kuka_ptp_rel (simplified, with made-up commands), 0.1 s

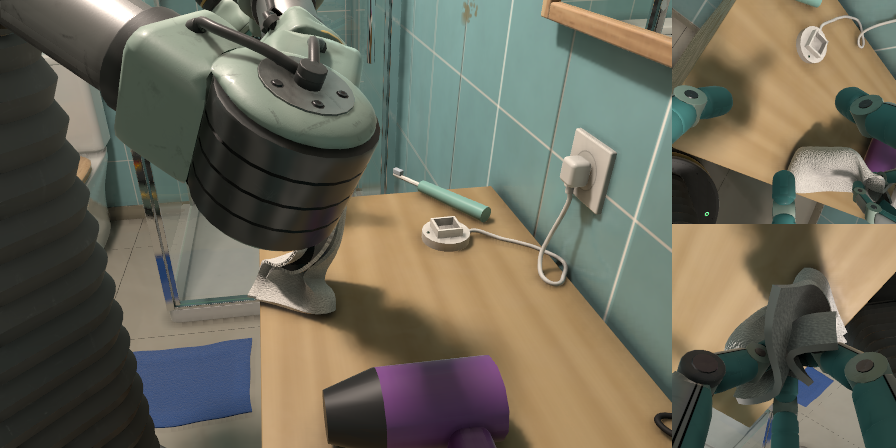R joints 10 65 -13 137 113 -134 -42, 321 -382 998, 10 -8 -99, -75 65 -13, 7, tips 0 -8 146, 8 8 147, -13 9 146. L joints 58 -1 -66 97 73 -91 -136, 475 -217 1057, 27 -59 -77, 31 -70 64, 75, tips 0 46 147, 40 -23 147, -40 -23 147. Torso joints 494. Camera -109 -752 1288, 67 53 -51, 61 -79 -2

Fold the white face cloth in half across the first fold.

R: PTP_REL {A1 -1.81, A2 -2.21, A3 1.06, A4 -0.12, A5 -5.22, A6 -0.28, A7 -2.38}
R: GRIP(41.4)
L: GRIP(75.9)
